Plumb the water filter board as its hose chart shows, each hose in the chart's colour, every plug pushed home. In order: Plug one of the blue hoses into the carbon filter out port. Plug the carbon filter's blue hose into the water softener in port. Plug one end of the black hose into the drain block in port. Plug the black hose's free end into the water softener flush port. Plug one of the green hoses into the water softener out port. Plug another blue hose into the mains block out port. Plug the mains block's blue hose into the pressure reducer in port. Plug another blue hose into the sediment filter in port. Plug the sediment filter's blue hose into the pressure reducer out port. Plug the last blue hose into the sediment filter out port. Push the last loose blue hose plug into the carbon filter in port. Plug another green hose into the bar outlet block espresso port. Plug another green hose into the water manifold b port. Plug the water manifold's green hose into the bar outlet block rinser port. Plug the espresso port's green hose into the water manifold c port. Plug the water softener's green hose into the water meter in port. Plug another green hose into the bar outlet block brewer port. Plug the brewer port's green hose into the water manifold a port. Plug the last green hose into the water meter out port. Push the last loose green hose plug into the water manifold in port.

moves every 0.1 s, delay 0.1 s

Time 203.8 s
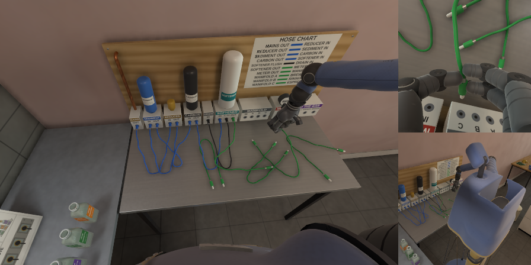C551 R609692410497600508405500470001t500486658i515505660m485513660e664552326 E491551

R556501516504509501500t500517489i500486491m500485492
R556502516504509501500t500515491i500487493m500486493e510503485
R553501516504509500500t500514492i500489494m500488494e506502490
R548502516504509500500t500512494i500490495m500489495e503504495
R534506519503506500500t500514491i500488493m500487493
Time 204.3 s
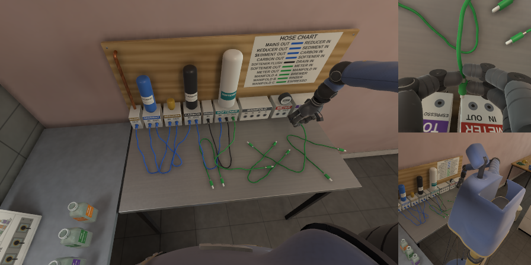C551 R639693419497599515401499487001t500486658i515505660m485513660e670553316 E491551

R519511520502504499500t500516490i500487492m500486492
R506513521502502499500t500518488i500485490m500484491
R499511518t500520487i500484489m500483490
R497506509
Rt500518488i500485490m500484491
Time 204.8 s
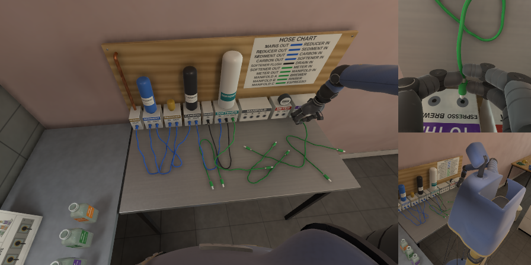C551 R647701429498598517400499492001t500486658i515505660m485513660e666557321 E491551

Rt500515491i500487493m500486493
Rt500512494i500490495m500489495
R499498499t500509495i500492496m500491496
hold
R499498500t500510494
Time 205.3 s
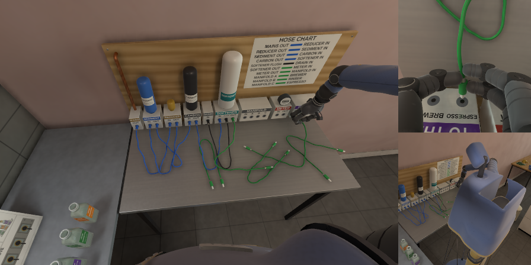C551 R647700430498598518400500492002t500485659i515505661m485513661e666558322 E491551

hold
hold
hold
R499497501501501500500
R498497503502501500500
R498497503
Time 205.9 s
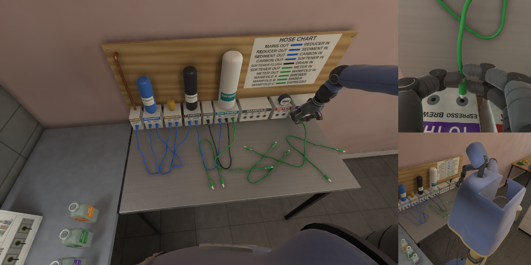C551 R647700430498598519400500492002t500485659i515505661m485513661e666558322 E491551

R499497502
R499498503
R498498503
R498498504
R498498505
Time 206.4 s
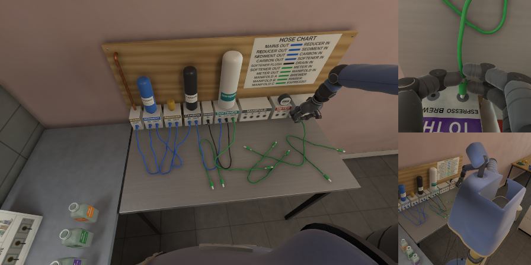C551 R647700432498598520400500493002t500485659i515505661m485513661e665558323 E491551

hold
Rt500512493i500490494m500489494
Rt500514491i500488493m500487493
Rt500516490i500487492m500486492
R499498501t500518488i500485491m500483491
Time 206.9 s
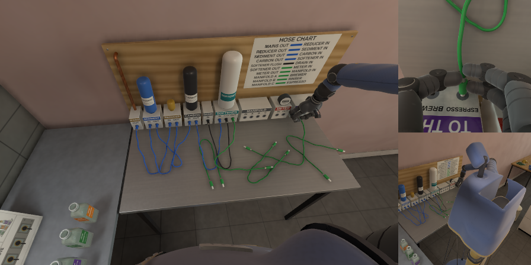C551 R646700434498598519400500493002t500485659i515505660m485513661e664558324 E491551

R499498503t500520486i500483489m500482489
R498497504
R498498505
R498498506
R498497508
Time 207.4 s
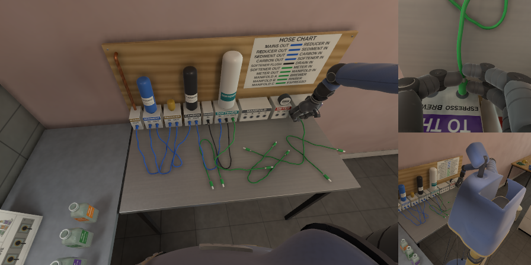C551 R646700435498598519400500493001t500486659i515505660m485513660e663558325 E491551

R498497510
R498497511t500520487
R498498510
hold
R498497508
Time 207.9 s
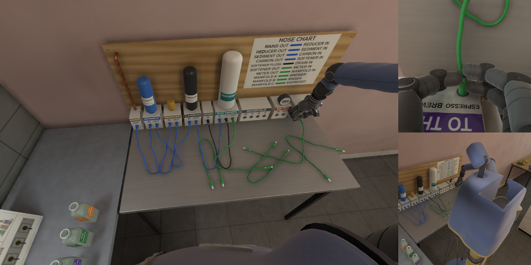C551 R646700437499598519400500493001t500486658i515505660m485513660e662559328 E491551

R499497503
R499497497
R499497497
hold
hold
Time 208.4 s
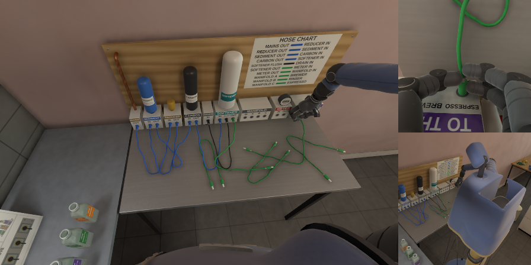C551 R646700436498598520400500493000t500486659i515505660m485513660e663559325 E491551

hold
Rt500518488i500486491m500485491
R499497498t500508494i500498496m500494496
Rt500497499i500510499m500504499
Rt500493501i500515500m500507500
Rt500492501i500514500m500507500
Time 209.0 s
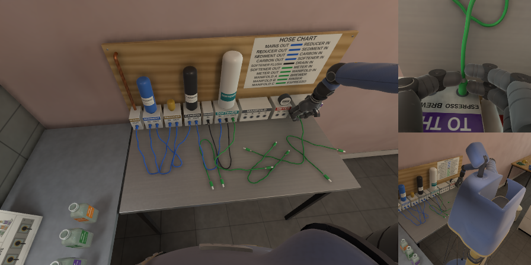C551 R646700436498598520400500492007t500484658i515511660m485515660e663559325 E491551

Rt500494500
Rt500498499i500503500m500502500
hold
R499493496t500498500i500501500m500503500
R500482491
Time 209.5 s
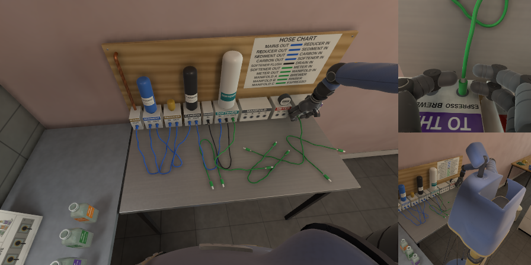C551 R646700435498598519400500492021t500477658i515521660m485520660e663559325 E491551

R495475483499504500500
R483476474498510500500e508491489
R469483467497517500500e505495494
R457493463496523500500e500499500
R450500461494527501500e496503506
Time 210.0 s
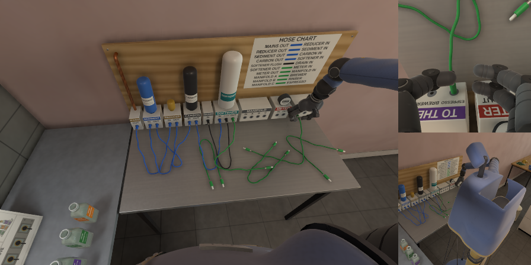C551 R637690424502599517401500511025t500475658i515522660m485523660e668554318 E491551

R447502460494528502500e493504510
R449504460494528502500e493507510
R451505460494527502500e492507511
R460516467495522502500e491512512
R473528480497514502500e490514513
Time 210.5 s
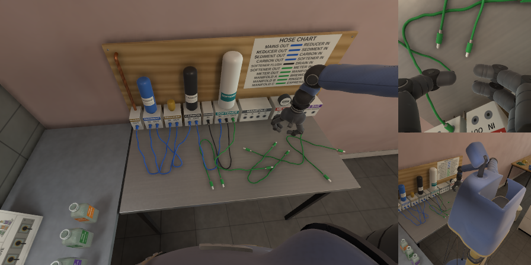C551 R611694403505600506419500558025t500475658i515522660m485523660e666557321 E491551

R486536489498507502500e490517512
R494532496e492515509
R500521498
R499508498
hold
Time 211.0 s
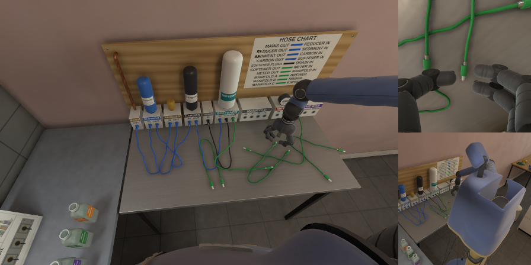C551 R606708399503600504425500566025t500475658i515522660m485523660e662563326 E491551

hold
hold
hold
R498509498
R497519497
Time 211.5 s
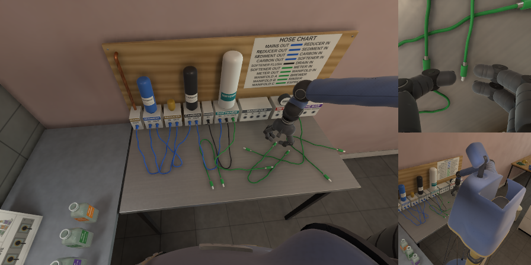C551 R606709399503600504425500566025t500475658i515522660m485523660e662563327 E491551

R497523496
R498520496
R499515497
R499511498t500505500i500496500m500496500
R498506499t500506500i500495500m500495500
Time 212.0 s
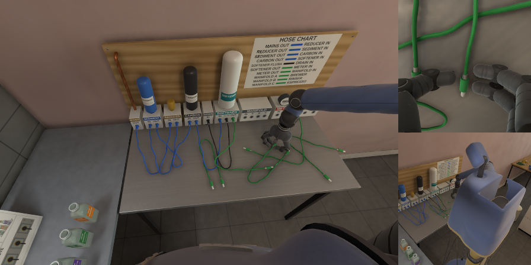C551 R605720398503600504425500566025t500476658i515522660m485523660e660568329 E491551

R499502499m500495500
Rt500503500i500495500m500495500
Rt500503500i500495500m500495500
R499498499m500495500
Rt500503500i500495500m500495500
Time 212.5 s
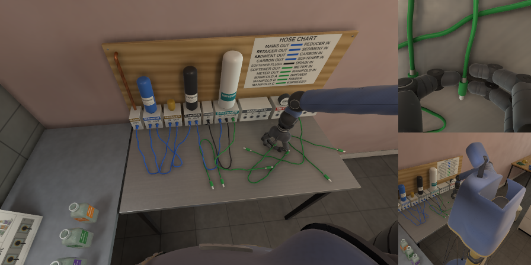C551 R605722398503600504425500566011t500482659i515515660m485516660e659569329 E491551

Rt500499500i500495500m500500499
Ri500495500m500501499
Ri500495500
Ri500495500
Ri500495500
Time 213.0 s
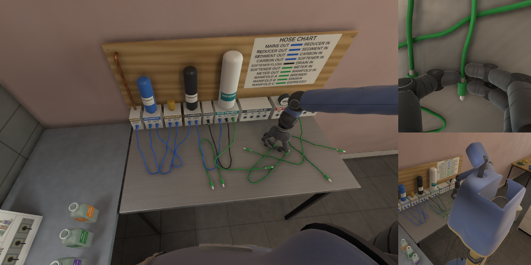C551 R605721398503600504425500566008t500482659i515509660m485515660e659569329 E491551

Ri500495500
Rt500503499i500499499m500499500
Rt500507497i500497497m500496498
Rt500511495i500494496m500493497
R499497499t500511495i500492496m500492497
